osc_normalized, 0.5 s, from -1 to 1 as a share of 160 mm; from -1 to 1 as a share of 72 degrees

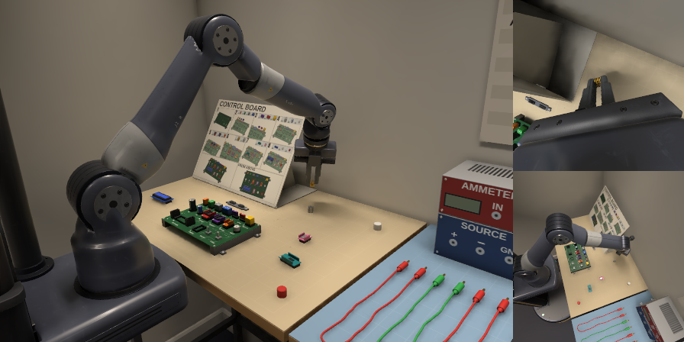R 647 -25 929, 22 26 -94, 62 -78 -7, 12. Base. Camera -193 -690 1315, 65 69 -32, 72 -69 -4

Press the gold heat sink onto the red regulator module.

[-0.828, 0.047, 0.029, -0.017, -0.008, -0.163, 1.00, 0.000, 0.000, 0.000]
